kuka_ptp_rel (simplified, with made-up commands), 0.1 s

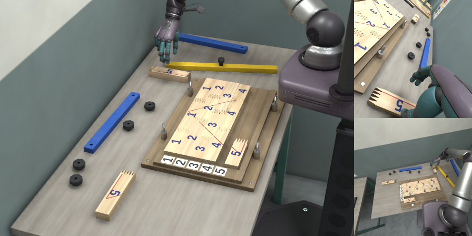R joints 25 67 24 58 15 68 -113, 634 -29 96, 0 1 -100, -5 100 1, 60, tips 15 10 124, 24 84 126, 6 84 125, -10 40 66, -21 39 60. Torso joints 784. Base. Camera -317 1562 1148, 41 -70 -59, -87 -49 -2

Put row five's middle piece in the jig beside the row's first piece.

PTP_REL {A1 -0.33, A2 1.99, A3 -0.06, A4 -1.80, A5 -0.46, A6 0.22, A7 -0.82}
GRIP(60.0)
